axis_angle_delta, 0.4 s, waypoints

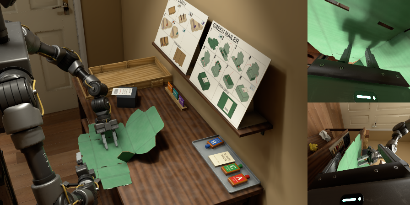R 268 -33 821, 11 98 -17, -19 19 96, 110. L 430 84 799, 4 -58 -82, 100 6 0, 41. Base. Camera 131 -1293 1969, 30 78 -55, 93 -36 0

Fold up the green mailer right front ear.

right position: 0.0 0.7 1.9
left position: 0.0 0.0 -0.6; rotation: -0.08 0.08 0.99 0.1
base: 0.0 0.0 0.0
